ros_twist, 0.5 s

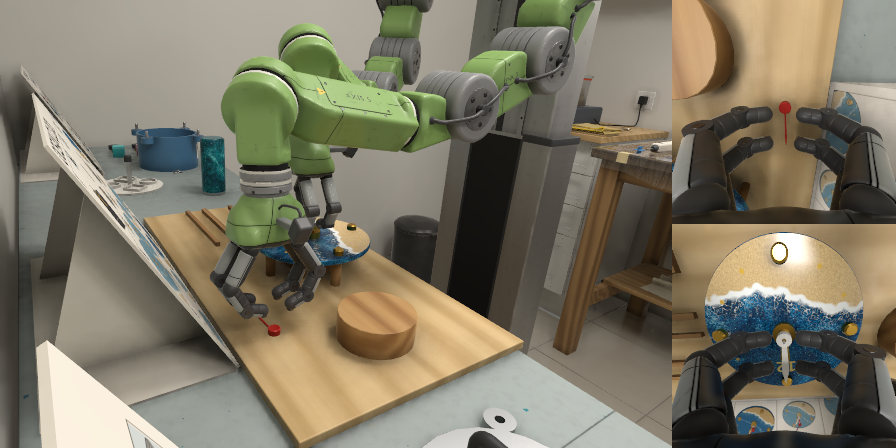R 500 81 83, -1 0 -100, 5 100 0, 23, tips 19 -19 130, 18 19 131, -18 19 131, -18 -19 131. L 626 214 40, 0 9 -100, 100 -2 0, 22, tips 19 19 131, 18 -19 131, -18 -19 131, -18 20 131. Base. Camera 851 661 340, -54 -76 -35, -83 56 6

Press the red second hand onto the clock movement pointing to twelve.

right_twist: {linear: {x: 0.000, y: 0.000, z: 0.000}, angular: {x: 0.00, y: 0.00, z: 0.00}}
right_gripper: {position: 0.023}
right_thumb: {thumb_x: 0.000, thumb_y: 0.000, thumb_z: 0.000}
right_index: {index_x: 0.000, index_y: 0.000, index_z: 0.000}
right_middle: {middle_x: 0.000, middle_y: 0.000, middle_z: 0.000}
right_ring: {ring_x: 0.000, ring_y: 0.000, ring_z: 0.000}
left_twist: {linear: {x: 0.004, y: 0.000, z: -0.033}, angular: {x: -0.02, y: 0.01, z: 0.09}}
left_gripper: {position: 0.023}
left_thumb: {thumb_x: 0.000, thumb_y: 0.000, thumb_z: 0.000}
left_index: {index_x: 0.000, index_y: 0.000, index_z: 0.000}
left_middle: {middle_x: 0.000, middle_y: 0.000, middle_z: 0.000}
left_ring: {ring_x: 0.000, ring_y: 0.000, ring_z: 0.000}
cmd_vel: {linear: {x: 0.000, y: 0.000}, angular: {z: 0.000}}
